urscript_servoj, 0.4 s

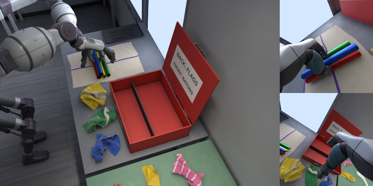R joints 14 124 25 119 -87 52 -130, 665 -335 404, 0 0 -100, 100 0 0, 119, tips 21 -14 152, 30 130 154, 6 130 155. L joints 116 39 -105 116 44 -72 89, 698 56 55, -4 1 -100, -100 0 4, 36, tips 21 -29 153, 30 -86 154, 6 -86 154. Torso joints 408. Base. Camera 584 -1239 1254, 20 59 -78, 95 -32 0
servoj([0.2379, 2.1584, 0.4353, 2.0721, -1.5110, 0.9153, -2.2739]) # right
rq_move(0) # right
set_thumb([0.021, -0.014, 0.152]) # right
set_index([0.030, 0.130, 0.154]) # right
set_middle([0.006, 0.130, 0.155]) # right
servoj([2.0323, 0.6827, -1.8388, 2.0216, 0.7675, -1.2511, 1.5449]) # left
rq_move(177) # left
set_thumb([0.021, -0.029, 0.153]) # left
set_index([0.030, -0.086, 0.154]) # left
set_middle([0.006, -0.086, 0.154]) # left
set_torso([0.408])
set_base([0.000, 0.000, 0.0000])

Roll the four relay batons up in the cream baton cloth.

servoj([2.0415, 0.6861, -1.8297, 2.0284, 0.7812, -1.2596, 1.5381]) # left
rq_move(175) # left
set_thumb([0.022, -0.029, 0.153]) # left
set_middle([0.006, -0.087, 0.154]) # left
set_base([0.000, 0.000, 0.0002])
